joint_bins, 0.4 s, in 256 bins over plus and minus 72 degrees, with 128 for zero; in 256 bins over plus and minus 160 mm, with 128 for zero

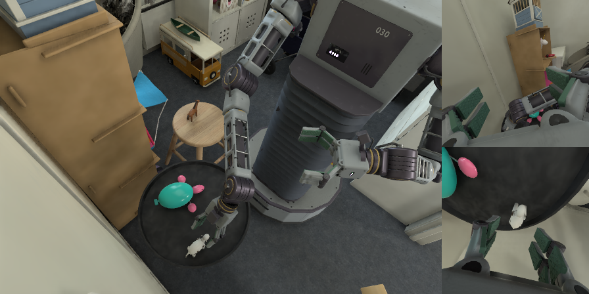R joints 42 6 -59 62 11 -64 57, 707 -12 607, 53 -5 -84, 8 100 -1, 69. L joints -7 25 -3 139 -111 50 -29, 482 86 990, 58 -81 -11, -81 -58 3, 112. Torso joints 249. Camera 901 147 1527, -44 -33 -83, -69 72 8

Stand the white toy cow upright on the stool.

131 119 128 104 127 143 126 156 128 128 128 128 128 128 128 255 128
